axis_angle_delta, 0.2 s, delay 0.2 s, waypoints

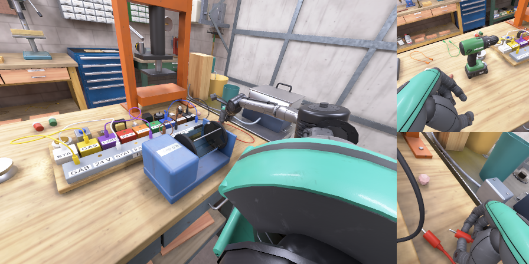R 393 -778 9, 21 5 -98, 39 -92 4, 1, tips 18 34 106, 18 57 108, 7 43 67, -9 40 60, -21 40 54. L 426 296 280, -16 -45 -88, -95 31 1, 10, tips 15 -29 124, 15 -65 126, 7 -43 74, -10 -40 66, -22 -39 59. Base. Head -56 29. Camera 106 -77 420, 43 -73 -53, -83 -56 10

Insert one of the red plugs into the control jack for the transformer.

right position: -0.1 0.0 1.7; gripper: 0.0; thumb: 0.0 0.3 -0.1; index: 0.1 -0.5 -0.2; middle: 0.0 0.1 -0.2; ring: 0.0 0.0 -0.1; little: 0.0 0.0 -0.1
left position: 0.0 0.1 0.0; gripper: 1.0; thumb: 0.0 0.0 0.0; index: 0.0 0.1 0.0; middle: 0.0 0.0 0.0; ring: 0.0 0.0 -0.1; little: 0.1 0.0 -0.1
base: 0.0 0.1 0.0
head: 0.5 0.0
